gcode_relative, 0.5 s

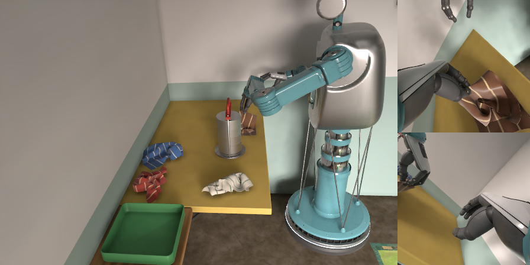R 406 -204 141, 66 12 -74, 73 14 67, 37, tips 15 21 124, 21 73 125, 4 73 125. L 478 29 96, 24 9 -97, -37 93 -1, 0, tips 16 -41 123, 21 -55 125, 4 -55 125. Base. Camera 156 1593 865, 31 -82 -48, -95 -31 -8

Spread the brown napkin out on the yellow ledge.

T1 G91 G1 X0.0 Y0.0 Z0.0 A0.0 B0.0 C0.0 S37.6
T2 G91 G1 X-33.1 Y10.3 Z52.3 A-0.9 B2.4 C12.4 S0.0
T2 M100 (thumb) 0.7 -7.1 -3.2
T2 M100 (index) -0.8 5.4 -2.3
T2 M100 (middle) 0.0 3.7 -1.6
